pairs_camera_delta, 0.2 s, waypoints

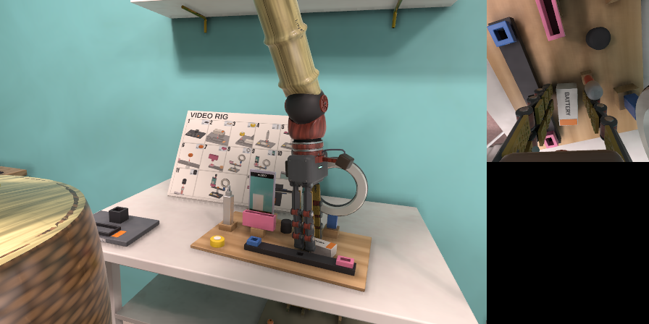R 145 157 701, 7 99 16, 60 -17 78, 47. Camera 1142, 3 -98 -22

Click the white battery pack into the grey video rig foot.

position x=+0 y=+0 z=+0 grip=-28
